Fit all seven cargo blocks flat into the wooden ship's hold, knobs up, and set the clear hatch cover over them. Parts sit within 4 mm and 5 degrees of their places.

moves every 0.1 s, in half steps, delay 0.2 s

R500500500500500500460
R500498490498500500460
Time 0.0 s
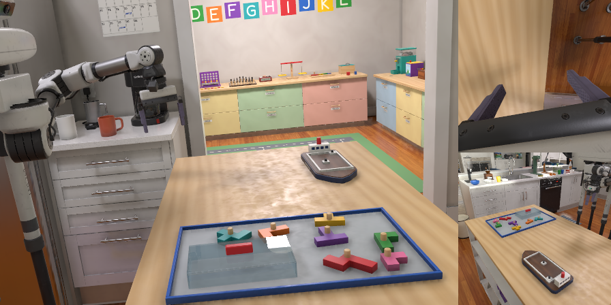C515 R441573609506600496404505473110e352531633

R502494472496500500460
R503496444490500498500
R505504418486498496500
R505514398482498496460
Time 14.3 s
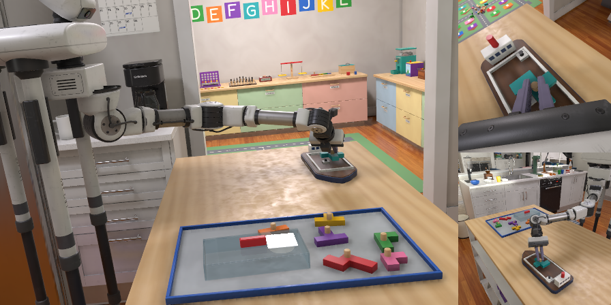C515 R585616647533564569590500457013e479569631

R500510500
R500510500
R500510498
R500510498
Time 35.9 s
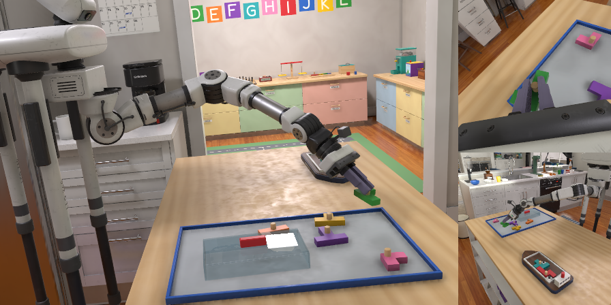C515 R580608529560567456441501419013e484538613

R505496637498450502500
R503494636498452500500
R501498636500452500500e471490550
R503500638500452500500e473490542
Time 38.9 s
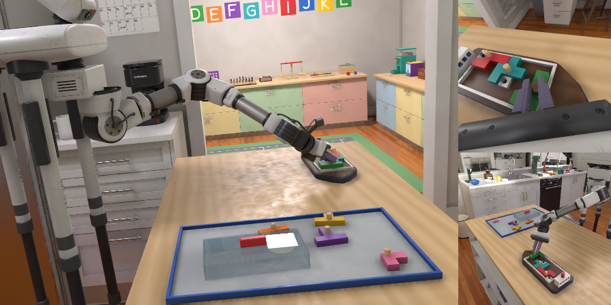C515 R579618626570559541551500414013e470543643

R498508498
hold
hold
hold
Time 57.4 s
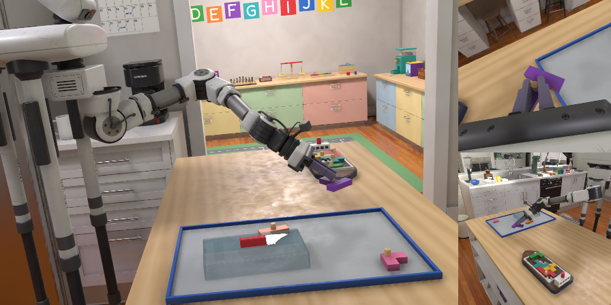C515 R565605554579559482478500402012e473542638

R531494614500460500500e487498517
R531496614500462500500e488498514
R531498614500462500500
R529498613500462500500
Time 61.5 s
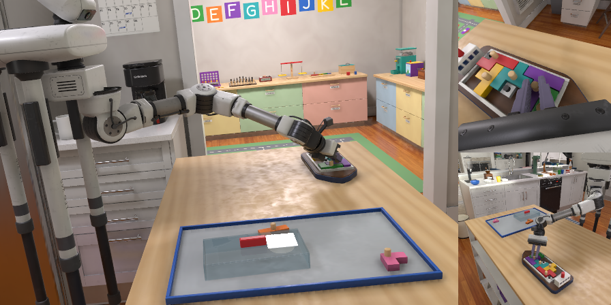C515 R585619633562559552565500424022e474555640

R499464492
R497460462500508500500e499468496
R496466423500516500510
R493474398500520500500
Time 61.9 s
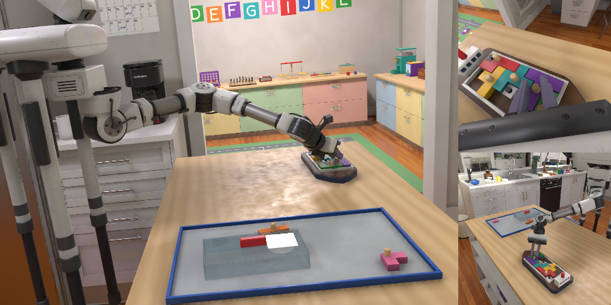C515 R585615631562559552565500424020e473551640

R491480386500522500500
R492486381500522500500
R492488379500524500500
R492488379500524500500e518486466
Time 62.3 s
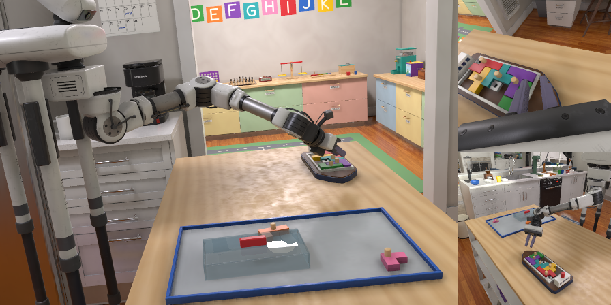C515 R584609610569559542552500415026e476548636

R490490380500524500500
R490490380500524500500
R490494380500524500500
R492494381500524500500
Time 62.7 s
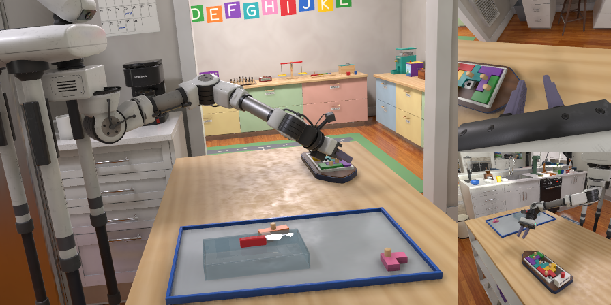C515 R582607585575559530537500407030e480546629

R490494380500524500500e522500451
R490494380500524500500e521498447
R490494380500524500500e520498443
R488496380500522500500e518504444
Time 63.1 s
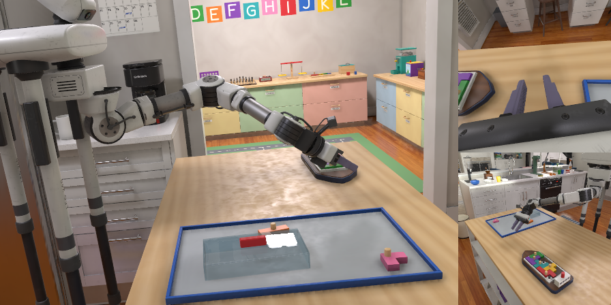C515 R580606560579559517520500402030e484547619

R488498380500522500500e517504440
R488500380500524500500
R490498380498524500500
R488500380498524500500
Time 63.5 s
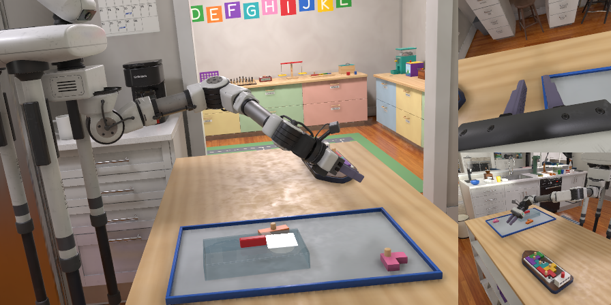C515 R578605534581559504504500400030e488547606

R488502380500524500500
R488504380500524500500e507510428
R488504380500524500500e503508426
R486506381500524498500e500512425
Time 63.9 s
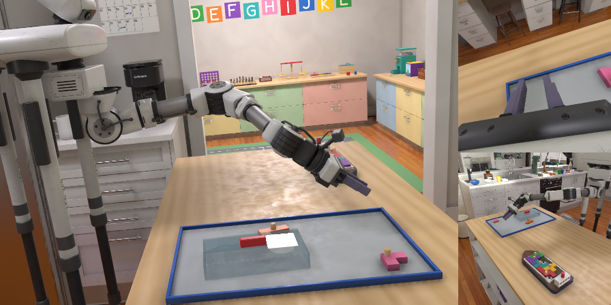C515 R576605509580559489487500401030e490550592

R487512382500524500500
R488516390500522500500
R489520404500520500500
R492522432500514500500
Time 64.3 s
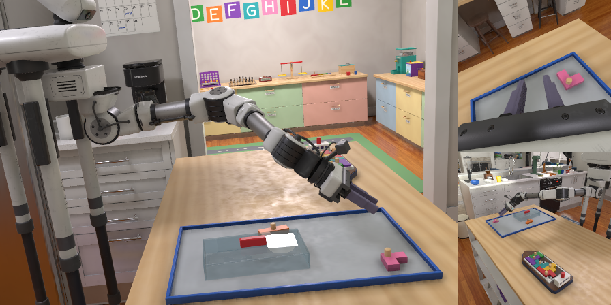C515 R574607484577559476470500405030e490554575

R495524460498508500500
R499520482
R499514494
R500506500
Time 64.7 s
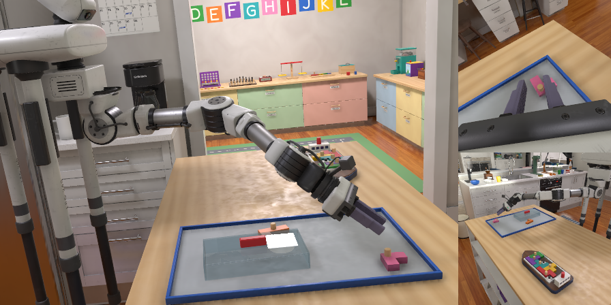C515 R572612471574559469462500408030e488559568

hold
hold
hold
R511516496
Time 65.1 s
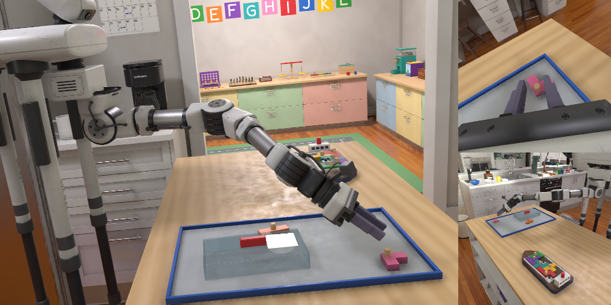C515 R572613471574559469462500408030e488559568

R523532492
R519544492
R509542496500500498500
R502532502
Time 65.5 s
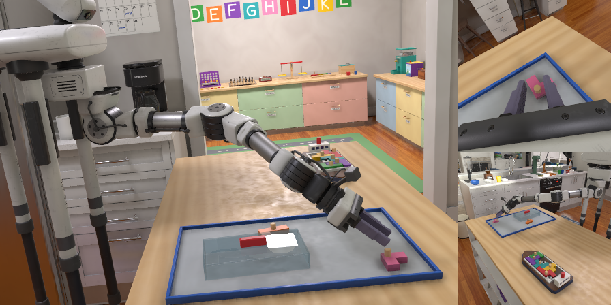C515 R575619470574559469462500408030e487563564

R500518500
R500508498
hold
R500500500
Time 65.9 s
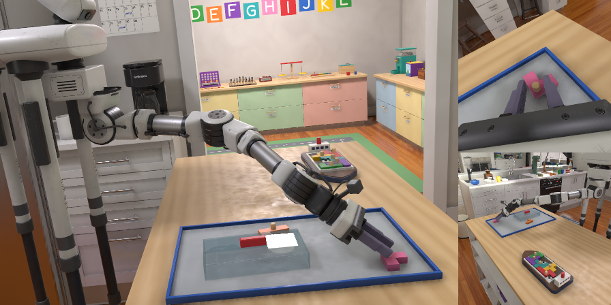C515 R576623470575558469462500408030e487566563

R500500502500500500470
hold
hold
hold
hold
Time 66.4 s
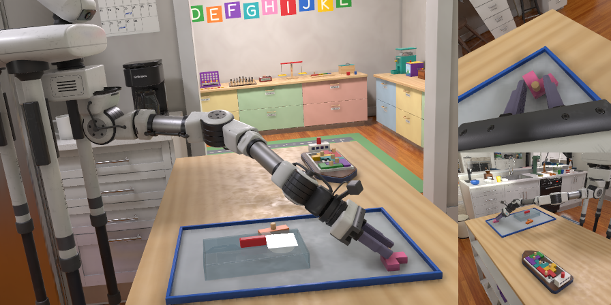C515 R576623470575558469462500408028e487566563

hold
R500498500
R500486500
R500472500
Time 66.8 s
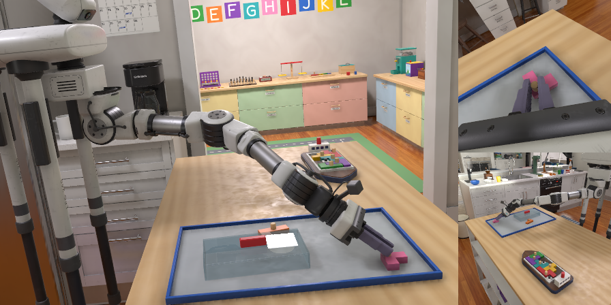C515 R576623470575558469462500408012e487566563

R500454500
R500448498e503464506
R500462500
hold
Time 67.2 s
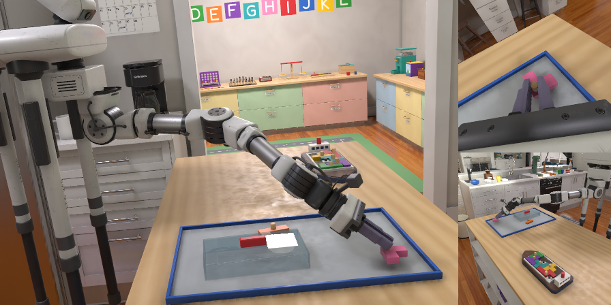C515 R576617470575558469462500408012e487561564

hold
hold
R499492518502500502500
R499484541503500504500
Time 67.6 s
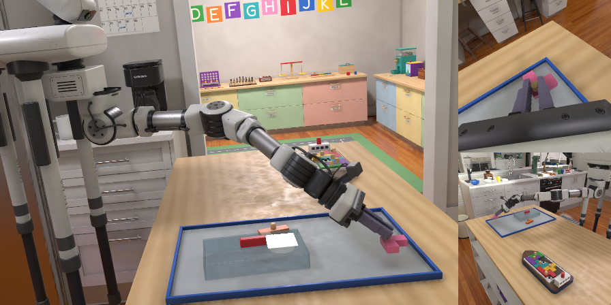C515 R576614470575559469462500408012e488560564

R499478569501500506500
R499480592501500508500
R499482614503500508500
R499482626503498506500
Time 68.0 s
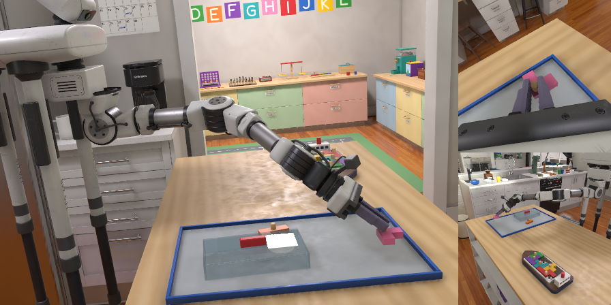C515 R575611478574560470462500408012e489557573

R498486631503498506500e493466615
R498486631503498506500e484462611
R498488631503500506500
R498490633501500506500
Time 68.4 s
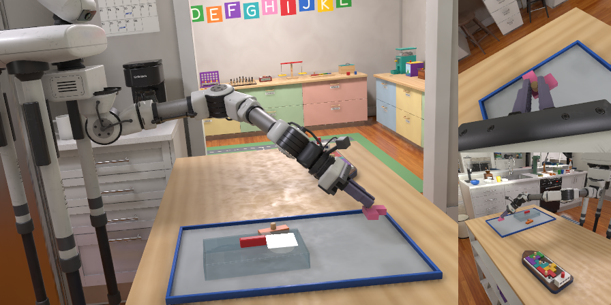C515 R575607503571564471463500407012e490551596

R500490632501498504500
R500490630e460472593
R498490631502498502500e455474588
R498492633e449476587
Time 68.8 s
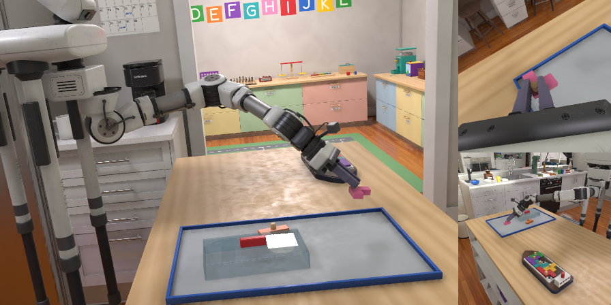C515 R574604534569567473464500407012e482544623

R500494630500500502500
R500492630500500502500
R498494631
R498494631500498500500e443488563
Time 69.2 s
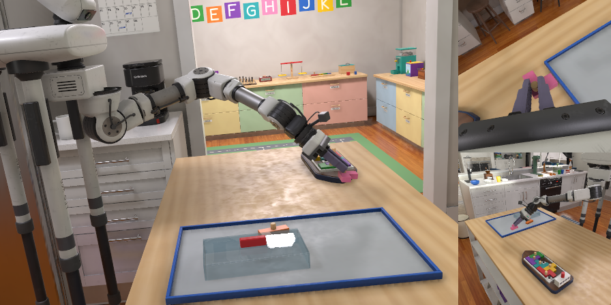C515 R573603561569568474464500407012e471540641

R500496630e443492557
R500496630e443496553
R500498632500498498500e444506551
R498498633
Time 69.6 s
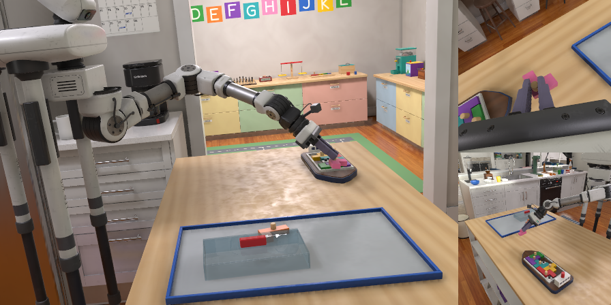C515 R572602585569568474465500406012e462538651

R498500631500498498500
R498500631500498498500
R500502630499498496500
R500504630499500494500
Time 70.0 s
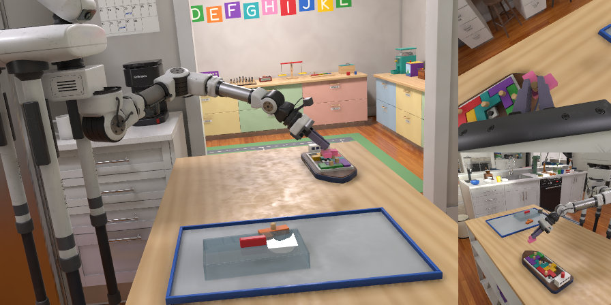C515 R572601616570567475466500406012e448544663

R498508631499500494500
R498510631499498494500
R499516628499498494500
R500522622499498492500
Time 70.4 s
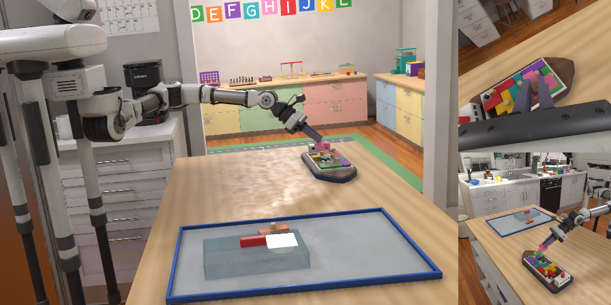C515 R571602643573564474467500406012e440557669

R498530600497500492500
R498536576499500494500
R500538543
R501532516500498498500
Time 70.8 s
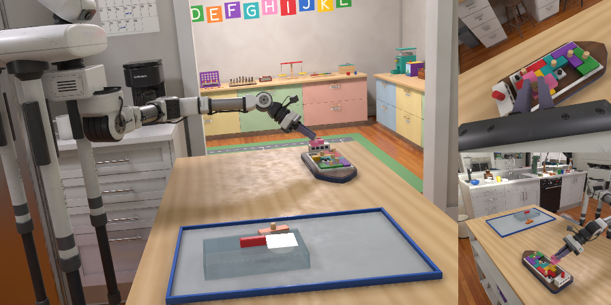C515 R571606664576560474467500405012e438567670

R502522502
R500512500
hold
R500502498
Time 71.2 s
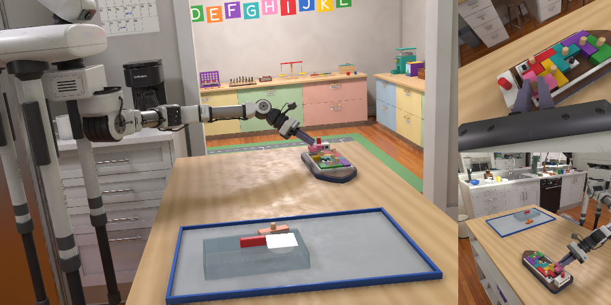C515 R571613670577559474468500405012e438573669

hold
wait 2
R500502498
R499504496500502500500
R499506496
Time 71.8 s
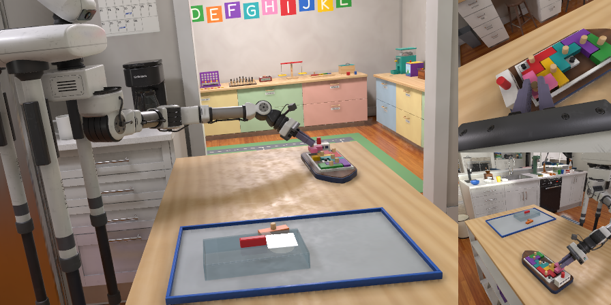C515 R571614670577559474468500405012e438573669

R502506498
R502510500
R500512500
R500512500
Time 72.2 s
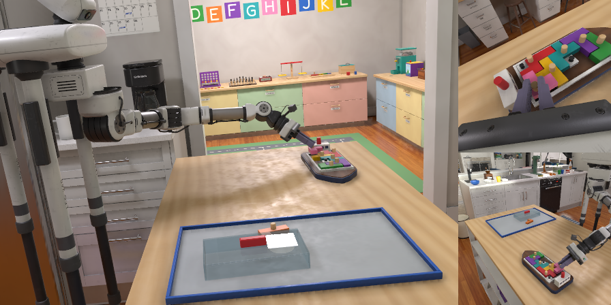C515 R571615669577559473467500406012e438574669

R500510500
R500510500
R500510500
R500510500
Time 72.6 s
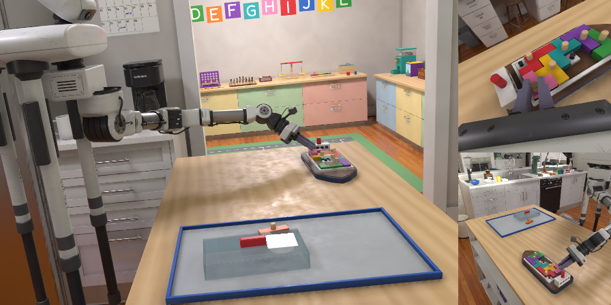C515 R571617669577559473467500406012e438576668

R500510500
hold
hold
hold
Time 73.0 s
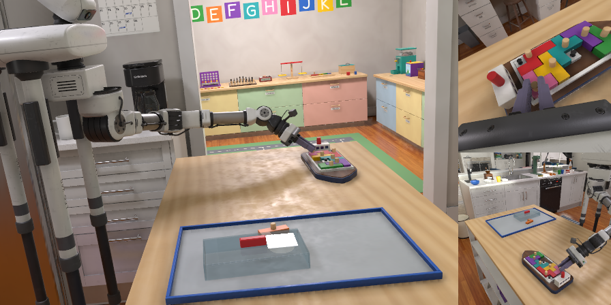C515 R571619669577559473467500406012e439577668

R500500500500500500510
R500500500500500500508
hold
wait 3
R500490500
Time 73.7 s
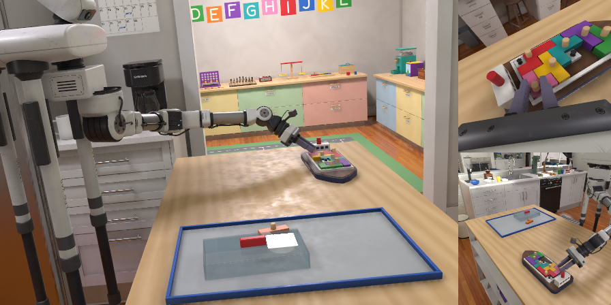C515 R571619669577559473467500406020e439577668

R500472500
R492462481500502502500
R478466445501504506500
R468476414504508509510
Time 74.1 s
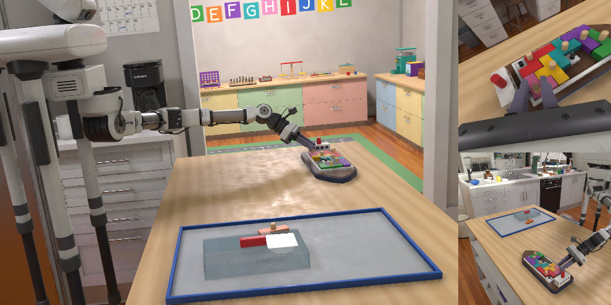C515 R571616669577559473467500406020e438575668

R461482397504510509500
R460488391503510508500
R457492390503510506500
R459492388503512506500
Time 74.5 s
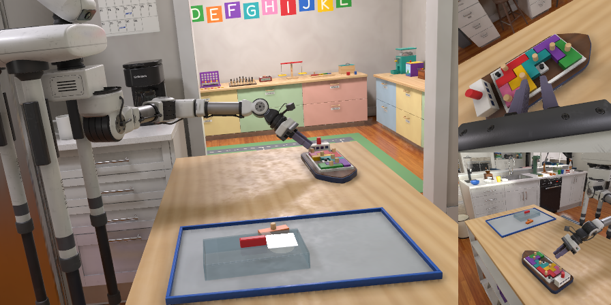C515 R563611648571564470461500408031e433563672

R459494388501512504500
R459496390501510504500
R459496390501510504500
R461496387501510504500
